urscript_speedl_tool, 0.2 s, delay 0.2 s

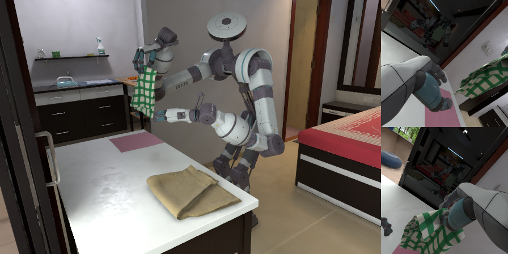R -258 131 1435, -27 94 -21, -74 -34 -58, 0, tips 23 48 152, 37 66 154, 6 69 154. L -156 353 1338, -61 23 75, 78 5 62, 50, tips 21 -23 154, 30 -93 155, 6 -93 155. Base. Camera 1394, -1 30 95, 100 3 0

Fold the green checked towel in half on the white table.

speedl(in_tool([0.000, 0.000, 0.000, 0.00, 0.00, 0.00]), a=5) # right
rq_move(255) # right
set_thumb([0.000, 0.000, 0.000]) # right
set_index([0.000, 0.000, 0.000]) # right
set_middle([0.000, 0.000, 0.000]) # right
speedl(in_tool([-0.001, -0.018, 0.072, 0.12, 0.40, -0.06]), a=5) # left
rq_move(147) # left
set_thumb([0.000, 0.000, 0.000]) # left
set_index([0.000, 0.000, 0.000]) # left
set_middle([0.000, 0.000, 0.000]) # left
set_base([0.000, 0.000, 0.00])
